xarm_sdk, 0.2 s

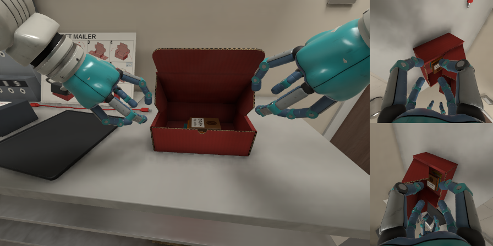R 415 -118 961, 62 32 -72, -71 61 -34, 45, tips 0 -29 123, 29 0 123, 0 30 123, -29 0 123. L 427 138 919, 48 -43 -77, 78 61 15, 45, tips 0 29 123, 29 0 123, 0 -29 123, -29 0 123. Base. Head 6 32. Camera 165 9 1055, 85 8 -52, 10 -100 0
right.set_servo_cartesian([414.9, -117.7, 961.5, -154.5, 37.1, -114.6])
right.set_gripper_position(302)
right.move_thumb(0.0, -28.8, 123.2)
right.move_index(29.2, 0.0, 123.4)
right.move_middle(0.0, 29.5, 123.3)
right.move_ring(-29.4, 0.0, 123.2)
left.set_servo_cartesian([426.8, 137.5, 919.5, 169.0, 38.8, 121.0])
left.set_gripper_position(302)
left.move_thumb(0.0, 29.0, 122.9)
left.move_index(28.8, 0.0, 122.9)
left.move_middle(0.0, -29.3, 123.0)
left.move_ring(-29.0, 0.0, 123.1)
base.move(0.0, 0.0, 0.0)
head.move(5.6, 31.5)

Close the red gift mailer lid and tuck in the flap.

right.set_servo_cartesian([406.5, -115.7, 978.1, -154.5, 37.1, -116.1])
right.set_gripper_position(243)
right.move_thumb(0.0, -23.8, 123.2)
right.move_index(23.2, 0.0, 123.4)
right.move_middle(0.0, 24.5, 123.4)
right.move_ring(-24.4, 0.0, 123.2)
left.set_servo_cartesian([426.9, 148.2, 917.0, 175.6, 38.9, 125.1])
left.set_gripper_position(295)
left.move_thumb(0.0, 28.7, 123.0)
left.move_index(29.1, 0.0, 123.1)
left.move_middle(0.0, -28.6, 123.2)
left.move_ring(-28.2, 0.0, 123.3)
